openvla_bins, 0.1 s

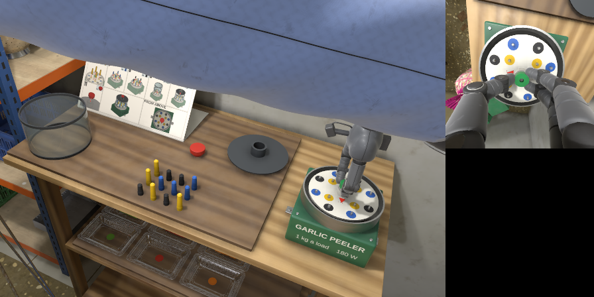R 295 84 878, -7 78 63, 30 -58 75, 17, tips 0 -19 176, 15 20 178, -15 20 177. Camera 752, 7 -78 -63

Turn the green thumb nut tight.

128 127 128 126 155 150 4 128 128 128 128 128 128 128 128 128
